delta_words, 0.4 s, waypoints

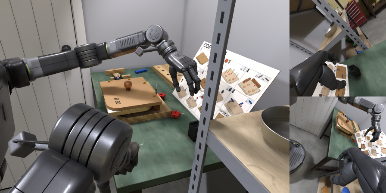R -66 348 287, 0 100 0, 5 0 100, 35, tips 15 12 124, 15 81 125, 6 43 75, -10 40 67, -21 39 59. L 145 317 651, 29 95 -13, -52 27 81, 62, tips 15 -8 125, 24 -85 126, 6 -85 125, -10 -40 66, -22 -39 60. Base. Camera 492, 0 47 88, 100 -1 0

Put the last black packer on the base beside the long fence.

R right 0 tipaway 0 close 1t500500500m500500500r500500500l501499500 L right 40 down 56 near 47 tipaway 3 cw 10 tipright 4 open 1t500501500i500499500m500500500r500500500l501500499 B500500500
